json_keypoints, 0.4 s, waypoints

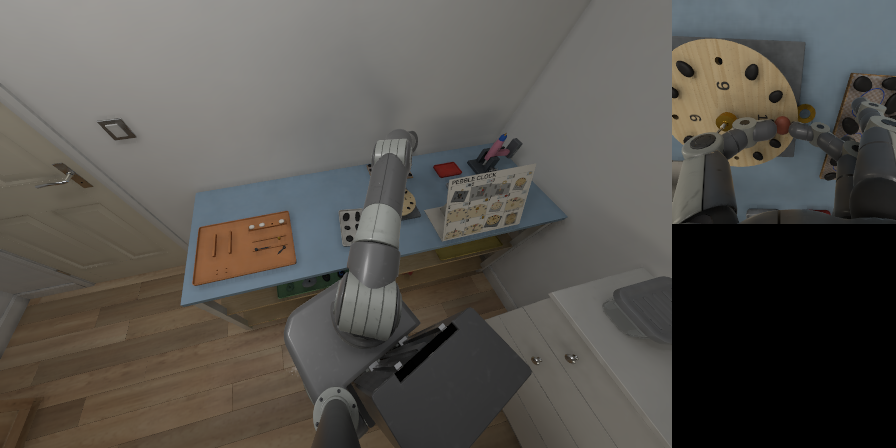R 505 -580 59, 0 1 -100, 93 -37 -1, 14, tips 0 -21 158, 30 95 176, 0 16 160, -30 96 176. Base. Head -34 57. Camera -1 117 939, 46 -31 -83, -56 -83 0
{"arm": {"points": [506.0, -580.6, 178.9, 489.8, -573.6, 59.0, 521.2, -586.3, 58.8], "thumb": [0.0, -21.1, 158.2], "index": [30.3, 95.4, 176.0], "middle": [0.0, 16.0, 160.0], "ring": [-30.3, 95.8, 175.9]}, "base": [0.0, 0.0, 0.000], "head": [-0.592, 0.988]}

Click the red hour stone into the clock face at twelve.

{"arm": {"points": [506.0, -580.6, 174.7, 496.3, -576.4, 54.8, 514.8, -583.8, 54.7], "thumb": [0.0, -15.3, 155.2], "index": [30.3, 95.6, 176.0], "middle": [0.0, 7.0, 155.5], "ring": [-30.3, 95.4, 176.1]}, "head": [-0.590, 0.987]}
